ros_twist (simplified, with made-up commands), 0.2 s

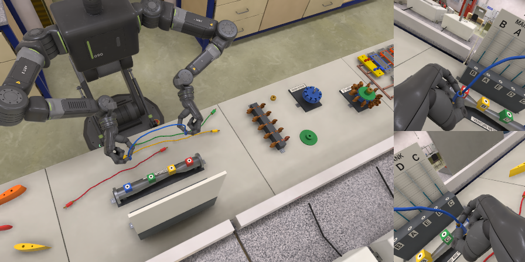R 554 -101 143, 73 50 -47, 56 -83 0, 2, tips 17 34 106, 18 59 108, 6 45 62, -10 43 56, -22 42 51. L 553 125 143, 49 -71 -50, -82 -57 0, 3, tips 17 -34 106, 18 -59 108, 6 -45 62, -10 -43 55, -22 -42 51. Base. Camera 1036 -172 1120, -42 30 -86, 49 87 7

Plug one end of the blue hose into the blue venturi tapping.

right_twist: {linear: {x: 0.000, y: 0.000, z: 0.000}, angular: {x: 0.01, y: 0.00, z: 0.00}}
right_gripper: {position: 0.000}
right_thumb: {thumb_x: 0.000, thumb_y: 0.000, thumb_z: 0.000}
right_index: {index_x: 0.000, index_y: 0.000, index_z: 0.000}
right_middle: {middle_x: 0.000, middle_y: 0.000, middle_z: 0.000}
right_ring: {ring_x: 0.000, ring_y: 0.000, ring_z: 0.000}
right_little: {little_x: 0.000, little_y: 0.000, little_z: 0.000}
left_twist: {linear: {x: 0.000, y: 0.000, z: 0.000}, angular: {x: 0.00, y: 0.00, z: 0.00}}
left_gripper: {position: 0.000}
left_thumb: {thumb_x: 0.000, thumb_y: 0.000, thumb_z: 0.000}
left_index: {index_x: 0.000, index_y: 0.000, index_z: 0.000}
left_middle: {middle_x: 0.000, middle_y: 0.000, middle_z: 0.000}
left_ring: {ring_x: 0.000, ring_y: 0.000, ring_z: 0.000}
left_little: {little_x: 0.000, little_y: 0.000, little_z: 0.000}
cmd_vel: {linear: {x: -0.035, y: -0.207}, angular: {z: 0.03}}
